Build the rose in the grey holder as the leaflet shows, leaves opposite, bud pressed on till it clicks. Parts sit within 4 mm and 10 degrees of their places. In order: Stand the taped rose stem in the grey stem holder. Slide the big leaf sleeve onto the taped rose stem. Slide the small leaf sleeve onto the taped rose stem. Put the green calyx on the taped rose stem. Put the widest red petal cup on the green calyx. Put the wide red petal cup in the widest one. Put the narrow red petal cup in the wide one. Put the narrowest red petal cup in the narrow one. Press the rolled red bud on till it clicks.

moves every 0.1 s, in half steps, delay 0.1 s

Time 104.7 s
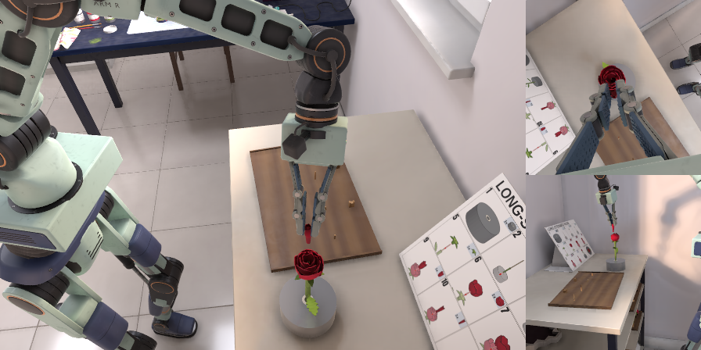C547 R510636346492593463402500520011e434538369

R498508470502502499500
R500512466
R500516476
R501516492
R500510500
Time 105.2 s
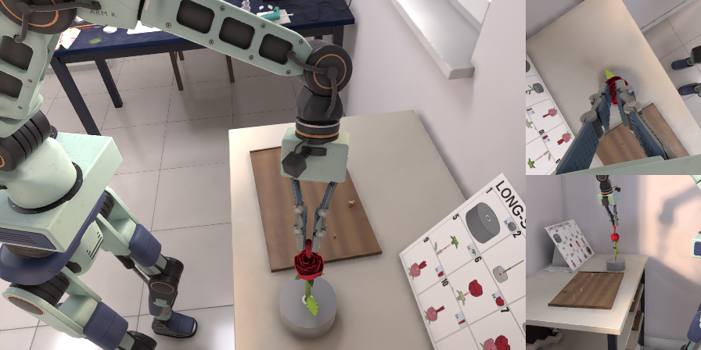C547 R510638340492593464402500521011e434539366

R500504500
hold
R500500500
hold
R501502502
R500506500501498502500
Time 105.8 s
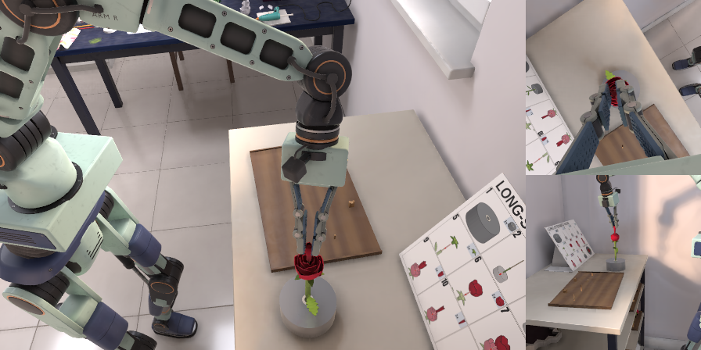C547 R510640340493593463402500521011e435540366

R500510500
R500510500
R500510500
R500510500
R500510500
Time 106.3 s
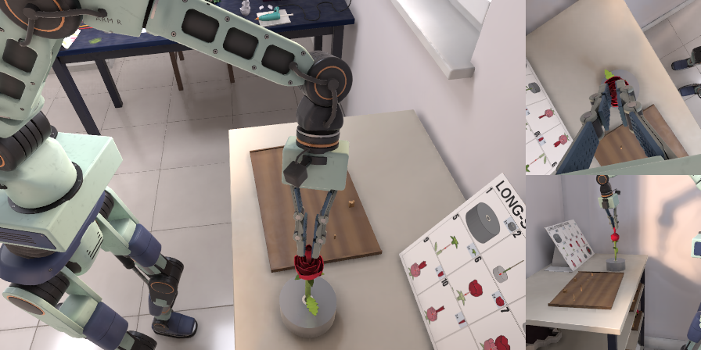C547 R510642340492593464402500520011e435540366

R500510500
R500510500
R500510500
R500510500
R500510500
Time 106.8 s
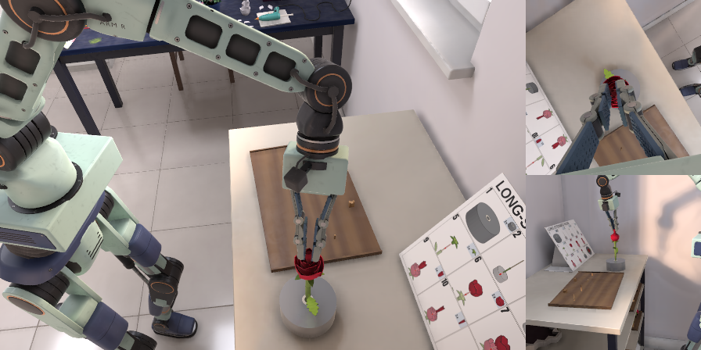C547 R510645340492593464402500520011e436541366

R500510500
R500510500
R500510500
R500508500
hold
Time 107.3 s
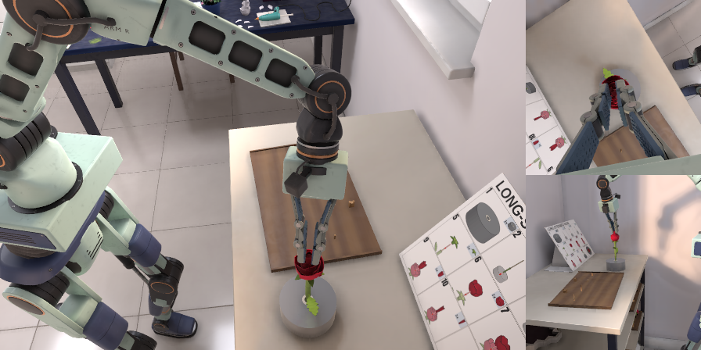C547 R510647340492593464402500520011e437542366

hold
R500502500
R500498500
R500494500
R500490500
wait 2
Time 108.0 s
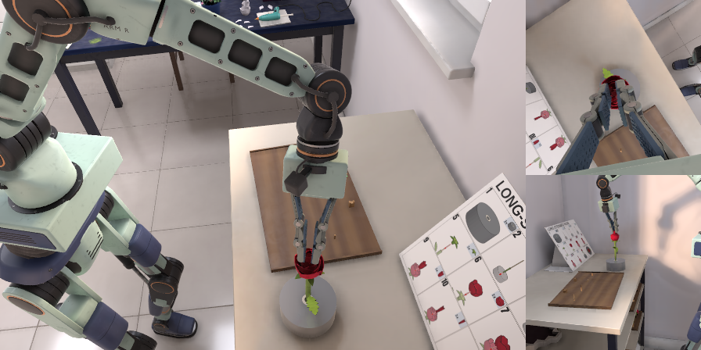C547 R510646340492593464402500520011e437542366

hold
R502502499
R500506500
R500508500
R500508500
hold
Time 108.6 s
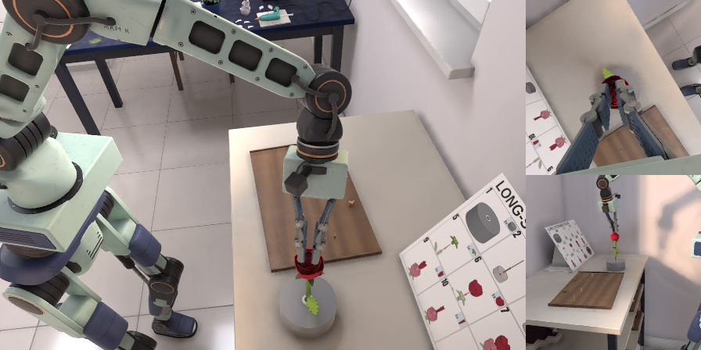C547 R510647340492593464402499520011e437542366

R500504500
hold
R500500500
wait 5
R499500498500500500515
hold
hold
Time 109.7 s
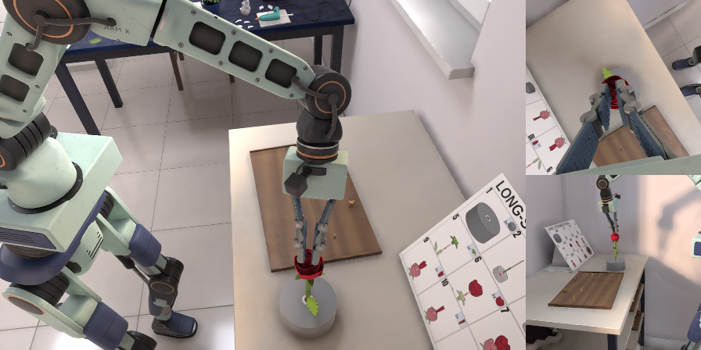C547 R510648340492593464402499520014e437542366

hold
hold
hold
R501492502
R500478506
R493460511
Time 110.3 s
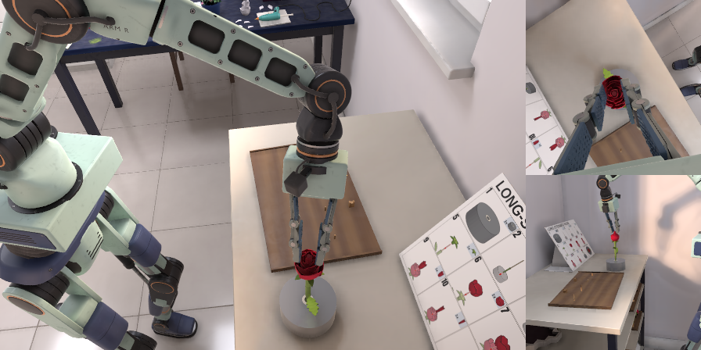C547 R510646340492593464402499520026e437542366

R485446516
R467434523
R451430529
R450436527
R460446524
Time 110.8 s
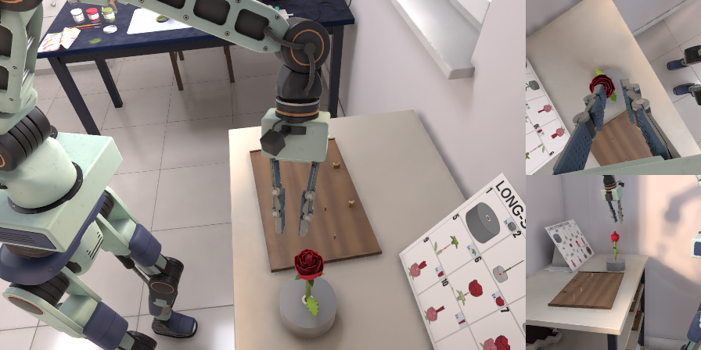C547 R501630346493593464402500520026e427533369

R475464517
R485480510
R494490505
hold
hold
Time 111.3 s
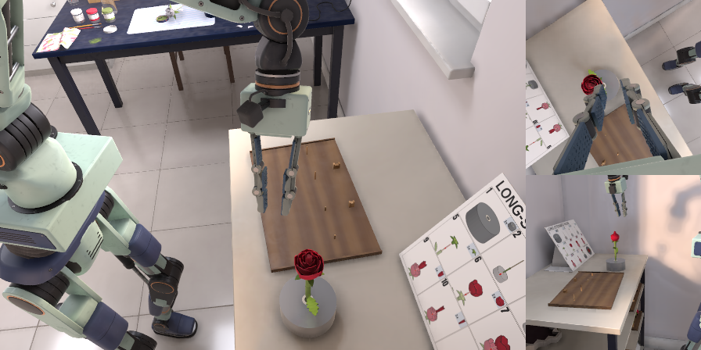C547 R496622349492593464402500520026e419528372

hold
hold
hold
hold
hold
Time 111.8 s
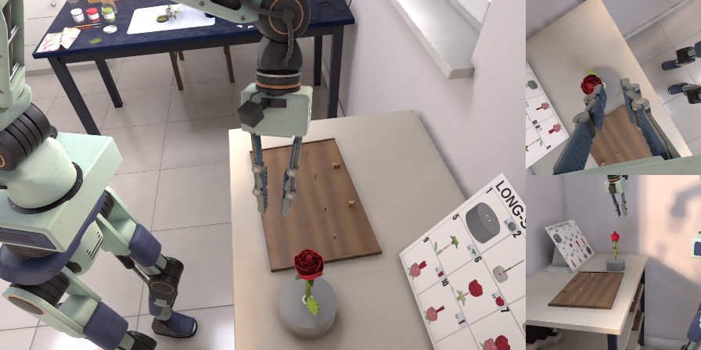C547 R496623349492593464402499520026e419528372

hold
hold
hold
hold
hold
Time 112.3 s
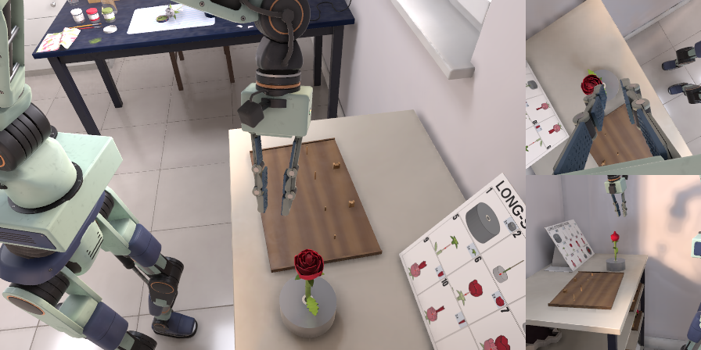C547 R496623349492593464402499520026e419528372

done
